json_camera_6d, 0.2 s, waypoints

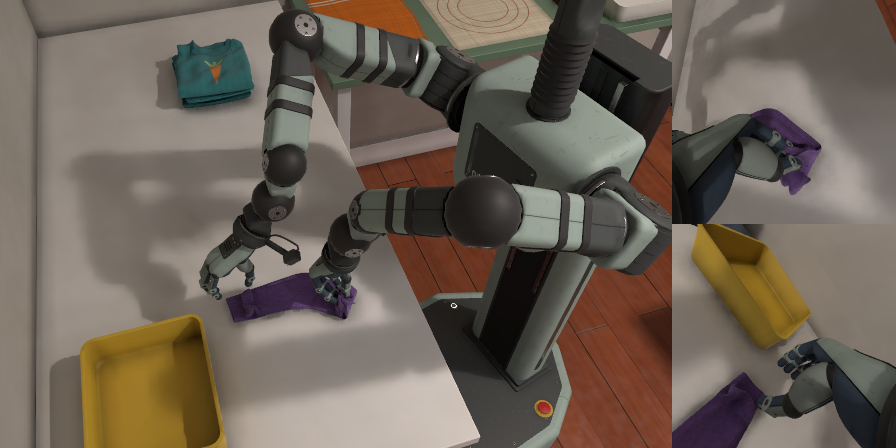R -185 113 1108, 0 64 77, -91 31 -26, 44, tips 12 11 105, 17 67 105, 4 68 105, -11 68 103. L 10 126 1159, 30 76 58, 77 17 -62, 0, tips 12 -29 105, 18 -41 105, 4 -41 105, -11 -39 102. Base. Camera 1001, 0 -64 -76
{"right": {"position": [-0.185, 0.113, 1.108], "rotation": [0.406, 0.699, -0.588, -0.914, 0.312, -0.260], "gripper": 0.044, "thumb": [0.012, 0.011, 0.105], "index": [0.017, 0.067, 0.105], "middle": [0.004, 0.068, 0.105], "ring": [-0.011, 0.068, 0.103]}, "left": {"position": [0.010, 0.126, 1.159], "rotation": [0.567, -0.631, 0.530, 0.767, 0.170, -0.618], "gripper": 0.000, "thumb": [0.012, -0.029, 0.105], "index": [0.018, -0.041, 0.105], "middle": [0.004, -0.041, 0.105], "ring": [-0.011, -0.039, 0.102]}, "base": [0.000, 0.000, 0.000]}

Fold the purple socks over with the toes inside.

{"right": {"position": [-0.185, 0.113, 1.108], "rotation": [0.406, 0.699, -0.588, -0.914, 0.312, -0.260], "gripper": 0.044, "thumb": [0.013, 0.011, 0.105], "index": [0.018, 0.067, 0.105], "middle": [0.004, 0.068, 0.105], "ring": [-0.010, 0.067, 0.102]}, "left": {"position": [0.006, 0.125, 1.160], "rotation": [0.567, -0.631, 0.529, 0.774, 0.188, -0.605], "gripper": 0.000, "thumb": [0.019, -0.072, 0.078], "index": [0.015, -0.016, 0.090], "middle": [0.005, -0.029, 0.098], "ring": [-0.011, -0.038, 0.102]}, "base": [0.000, 0.000, 0.000]}
